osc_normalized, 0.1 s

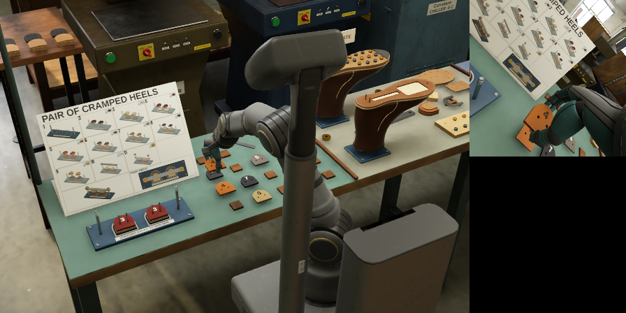R 535 69 127, 0 0 -100, 100 1 0, 47, tips 13 9 105, 18 69 105, 3 68 105. Base. Camera -726 586 1133, 74 -34 -59, -43 -90 -2

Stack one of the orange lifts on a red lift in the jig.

[-0.008, 0.150, -0.002, -0.007, 0.000, 0.000, 0.20, 0.000, -0.007, 0.000, 0.000, 0.000, 0.000, -0.001, 0.006, 0.000, 0.000, 0.000, 0.000]
